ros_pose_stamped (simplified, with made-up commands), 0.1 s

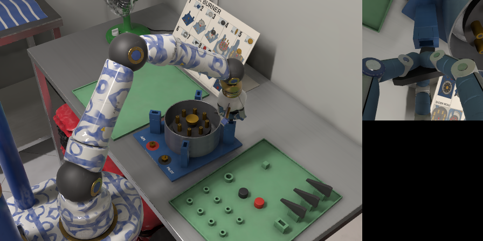R 628 71 161, 27 19 -95, -15 98 15, 5, tips 0 -10 145, 6 -1 145, -13 8 147. Base. Camera -149 -734 1175, 42 59 -69, 82 -58 0
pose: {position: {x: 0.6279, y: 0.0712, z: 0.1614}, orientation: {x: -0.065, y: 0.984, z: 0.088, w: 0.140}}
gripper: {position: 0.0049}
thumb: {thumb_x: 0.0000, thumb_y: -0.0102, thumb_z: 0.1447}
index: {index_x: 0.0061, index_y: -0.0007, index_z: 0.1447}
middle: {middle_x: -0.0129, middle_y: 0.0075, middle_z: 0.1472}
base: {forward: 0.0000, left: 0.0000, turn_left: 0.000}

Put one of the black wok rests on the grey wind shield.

pose: {position: {x: 0.6276, y: 0.0703, z: 0.1559}, orientation: {x: -0.054, y: 0.984, z: 0.086, w: 0.146}}
gripper: {position: 0.0000}
thumb: {thumb_x: 0.0000, thumb_y: 0.0008, thumb_z: 0.1387}
index: {index_x: -0.0129, index_y: -0.0028, index_z: 0.1337}
middle: {middle_x: 0.0071, middle_y: -0.0065, middle_z: 0.1341}
base: {forward: 0.0000, left: -0.0002, turn_left: 0.000}
